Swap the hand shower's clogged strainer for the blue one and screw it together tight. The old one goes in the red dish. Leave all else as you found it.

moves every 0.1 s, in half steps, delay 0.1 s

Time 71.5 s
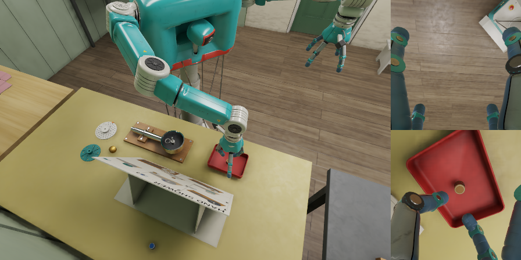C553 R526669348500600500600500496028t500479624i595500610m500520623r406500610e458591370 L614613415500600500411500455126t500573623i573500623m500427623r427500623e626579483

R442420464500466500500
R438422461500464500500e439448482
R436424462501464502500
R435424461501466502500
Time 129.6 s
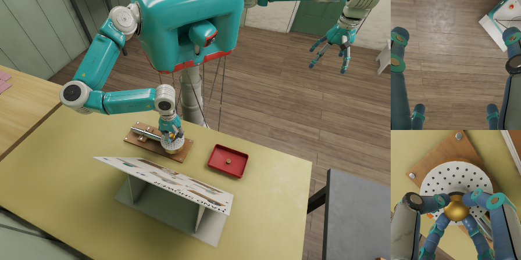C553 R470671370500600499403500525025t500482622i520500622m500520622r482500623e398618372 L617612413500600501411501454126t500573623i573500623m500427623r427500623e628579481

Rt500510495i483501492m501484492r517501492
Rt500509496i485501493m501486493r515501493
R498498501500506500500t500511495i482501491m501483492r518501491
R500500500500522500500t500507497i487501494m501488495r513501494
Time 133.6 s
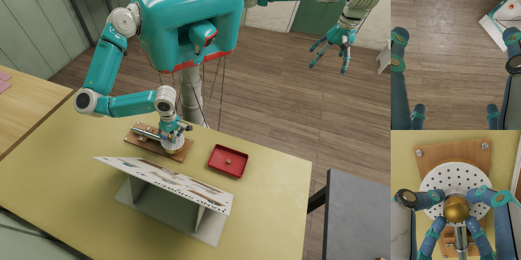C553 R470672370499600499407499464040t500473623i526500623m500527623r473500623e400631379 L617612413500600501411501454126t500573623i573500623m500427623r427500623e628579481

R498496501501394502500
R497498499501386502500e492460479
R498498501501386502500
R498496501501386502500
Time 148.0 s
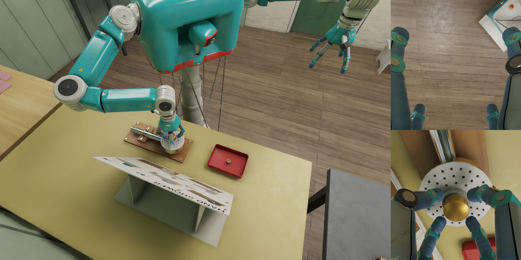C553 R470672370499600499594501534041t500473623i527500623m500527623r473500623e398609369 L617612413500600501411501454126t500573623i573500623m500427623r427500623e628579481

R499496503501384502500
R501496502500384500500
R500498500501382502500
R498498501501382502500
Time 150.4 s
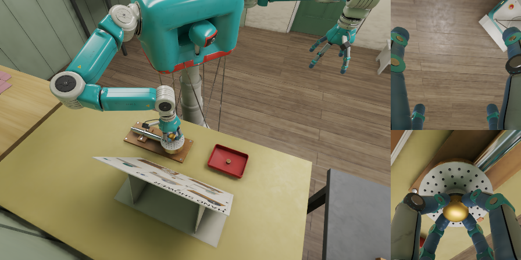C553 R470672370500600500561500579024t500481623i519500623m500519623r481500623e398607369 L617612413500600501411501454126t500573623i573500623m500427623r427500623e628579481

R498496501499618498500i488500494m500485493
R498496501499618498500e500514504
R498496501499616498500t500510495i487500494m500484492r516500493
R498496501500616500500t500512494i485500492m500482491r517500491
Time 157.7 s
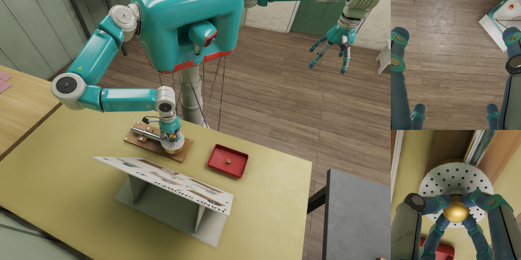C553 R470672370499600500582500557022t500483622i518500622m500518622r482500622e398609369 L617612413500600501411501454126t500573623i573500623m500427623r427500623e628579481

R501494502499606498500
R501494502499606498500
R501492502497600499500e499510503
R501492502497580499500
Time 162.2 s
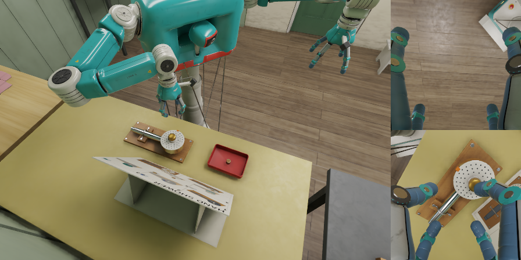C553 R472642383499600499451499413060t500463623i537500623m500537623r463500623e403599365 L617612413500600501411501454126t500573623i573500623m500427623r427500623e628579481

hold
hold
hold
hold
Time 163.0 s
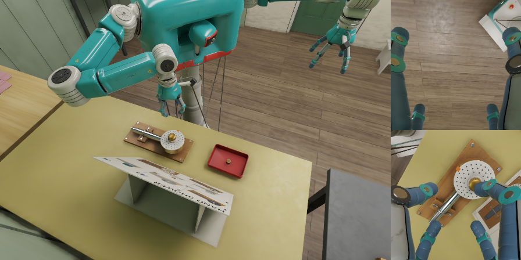C553 R472642382499600500451499413060t500463623i537500623m500537623r463500623e403599365 L617612413500600501411501454126t500573623i573500623m500427623r427500623e628579481

done
